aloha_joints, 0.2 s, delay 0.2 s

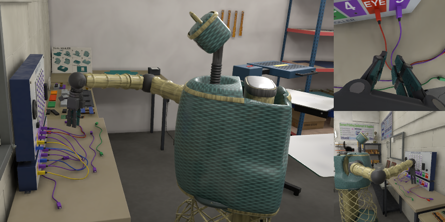R joints 89 47 99 105 -95 -94 58, 766 -200 92, 13 -1 -99, -2 -100 0, 24. Torso joints 547. Base. Camera 46 1353 694, 14 -95 -30, -99 -16 5
[1.556, 0.825, 1.722, 1.826, -1.655, -1.645, 1.009, 0.21, 0.547, 0.000, 0.000, 0.000]

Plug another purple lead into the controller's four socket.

[1.553, 0.902, 1.724, 1.921, -1.651, -1.716, 1.596, 0.21, 0.548, 0.000, 0.000, 0.000]
